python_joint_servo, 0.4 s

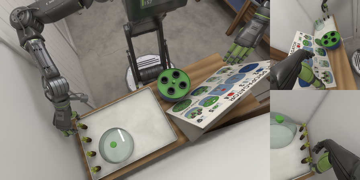R joints 22 83 -36 102 50 -54 57, 452 -505 121, 0 1 -100, 89 -46 -1, 40, tips 15 19 124, 24 74 125, 7 74 125, -10 40 66, -22 39 59. L joints 28 78 -24 130 90 -63 -9, 363 247 218, 1 1 -100, -60 80 0, 96, tips 15 12 123, 21 -106 124, 4 -106 125, -13 -107 122, -28 -104 102. Torso joints 463. Base. Camera 654 -213 811, -38 2 -93, 27 96 -9
right.servo_j([0.383, 1.457, -0.630, 1.785, 0.873, -0.934, 1.000])
right.gripper.move(0.040)
right.move_thumb(0.015, 0.019, 0.124)
right.move_index(0.024, 0.074, 0.125)
right.move_middle(0.007, 0.074, 0.125)
right.move_ring(-0.010, 0.040, 0.066)
right.move_little(-0.022, 0.039, 0.059)
left.servo_j([0.483, 1.368, -0.420, 2.271, 1.564, -1.099, -0.160])
left.gripper.move(0.096)
left.move_thumb(0.015, 0.012, 0.123)
left.move_index(0.021, -0.106, 0.124)
left.move_middle(0.004, -0.106, 0.125)
left.move_ring(-0.013, -0.107, 0.122)
left.move_little(-0.028, -0.104, 0.102)
torso.move(0.463)
base.move(0.000, 0.000, 0.000)

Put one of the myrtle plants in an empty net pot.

right.servo_j([0.379, 1.450, -0.633, 1.771, 0.870, -0.927, 1.000])
right.move_thumb(0.014, 0.019, 0.124)
right.move_index(0.024, 0.073, 0.125)
right.move_ring(-0.010, 0.041, 0.065)
right.move_little(-0.021, 0.039, 0.059)
